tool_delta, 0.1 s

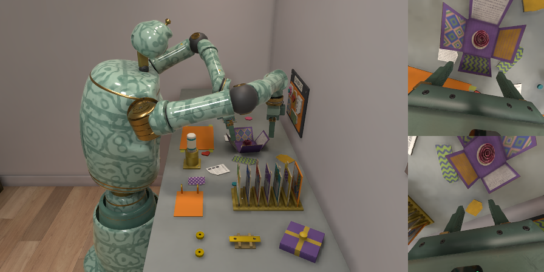R 270 596 1147, 2 100 -1, 20 0 98, 55. L 109 631 1209, 21 98 1, 11 -1 -99, 99. Base. Camera 713, 0 47 88, 100 1 0

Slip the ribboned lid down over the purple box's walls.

R489451481501501523500 L494494495496499506481 B500500500
